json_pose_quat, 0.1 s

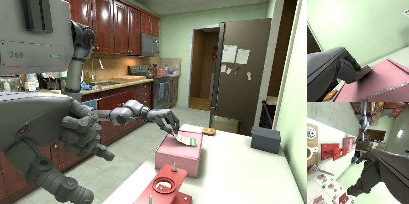R 508 -221 265, 80 29 -53, -34 94 0, 52, tips 15 1 125, 25 91 126, 5 43 74, -11 40 66, -27 38 59. L 478 268 116, 68 -1 -73, -72 -17 -67, 0, tips 15 -37 124, 21 -49 125, 5 -49 124, -12 -42 57, -28 -39 52. Base. Camera 651 -371 404, -38 89 -24, 92 40 2
{"right": {"position": [0.508, -0.221, 0.265], "rotation": [0.478, -0.151, 0.861, 0.086], "gripper": 0.052, "thumb": [0.015, 0.001, 0.125], "index": [0.025, 0.091, 0.126], "middle": [0.005, 0.043, 0.074], "ring": [-0.011, 0.040, 0.066], "little": [-0.027, 0.038, 0.059]}, "left": {"position": [0.478, 0.268, 0.116], "rotation": [0.235, -0.709, 0.601, -0.284], "gripper": 0.000, "thumb": [0.015, -0.037, 0.124], "index": [0.021, -0.049, 0.125], "middle": [0.005, -0.049, 0.124], "ring": [-0.012, -0.042, 0.057], "little": [-0.028, -0.039, 0.052]}, "base": [0.000, 0.000, 0.000]}

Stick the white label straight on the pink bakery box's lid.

{"right": {"rotation": [0.477, -0.151, 0.862, 0.087], "thumb": [0.015, 0.000, 0.124], "index": [0.025, 0.092, 0.126], "middle": [0.005, 0.044, 0.075]}, "left": {"position": [0.477, 0.268, 0.108], "rotation": [0.219, -0.716, 0.606, -0.267], "thumb": [0.017, -0.044, 0.122], "index": [0.020, -0.046, 0.124], "middle": [0.005, -0.046, 0.122], "little": [-0.027, -0.039, 0.053]}}
